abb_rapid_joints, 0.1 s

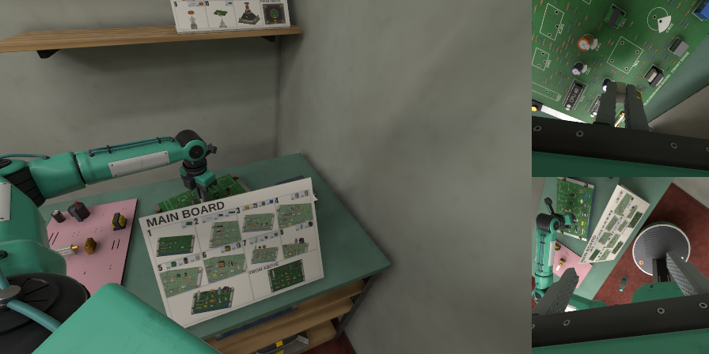R joints 146 5 -95 61 -38 103 -111, 460 76 1499, 8 18 -98, -4 -98 -19, 110. L joints 59 73 -69 102 80 -84 21, 524 478 882, -1 0 -100, -12 -99 0, 11. Torso joints 642. Base. Camera 130 42 1443, 68 35 -65, 45 -89 0
T_ROB_R: MoveAbsJ [146.2,4.6,-94.5,61.0,-38.2,103.2,-111.2], vmax, fine, tool0;
T_ROB_R: g_MoveTo 110.0;
T_ROB_L: MoveAbsJ [58.9,73.3,-68.8,101.9,79.7,-83.6,20.6], vmax, fine, tool0;
T_ROB_L: g_MoveTo 10.8;
Set_torso [642.4];
Set_base [0.0,0.0,0.0];

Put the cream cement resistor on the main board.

T_ROB_R: MoveAbsJ [146.2,4.6,-94.5,60.9,-38.2,103.3,-111.2], vmax, fine, tool0;
T_ROB_L: MoveAbsJ [62.7,64.2,-69.7,93.9,77.7,-86.2,10.6], vmax, fine, tool0;
T_ROB_L: g_MoveTo 0.3;
